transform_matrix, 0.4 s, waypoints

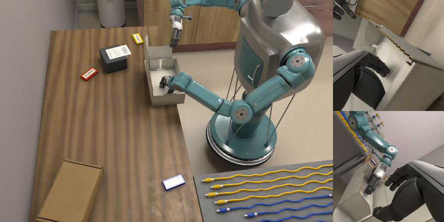R 479 -218 917, 40 39 -83, 21 84 50, 51, tips 15 14 124, 21 80 125, 4 80 125. L 586 -21 797, 34 -10 -93, 23 97 -2, 69, tips 13 -4 125, 19 -88 125, 4 -88 125. Base. Camera 976 913 1940, -25 -57 -79, -94 33 6
right matrix: -0.893 0.214 0.396 0.479 0.375 0.841 0.390 -0.218 -0.250 0.497 -0.831 0.917; gripper: 0.051; thumb: 0.015 0.014 0.124; index: 0.021 0.080 0.125; middle: 0.004 0.080 0.125
left matrix: -0.911 0.229 0.342 0.586 0.209 0.973 -0.096 -0.021 -0.355 -0.016 -0.935 0.797; gripper: 0.069; thumb: 0.013 -0.004 0.125; index: 0.019 -0.088 0.125; middle: 0.004 -0.088 0.125
base: 0.000 0.000 0.000

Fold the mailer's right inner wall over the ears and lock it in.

right matrix: -0.843 0.215 0.494 0.466 0.434 0.815 0.385 -0.224 -0.320 0.538 -0.780 0.897; thumb: 0.015 0.015 0.124; index: 0.021 0.079 0.125
left matrix: -0.912 0.233 0.337 0.588 0.217 0.973 -0.083 -0.017 -0.347 -0.002 -0.938 0.778; gripper: 0.067; thumb: 0.015 -0.006 0.124; index: 0.021 -0.087 0.126
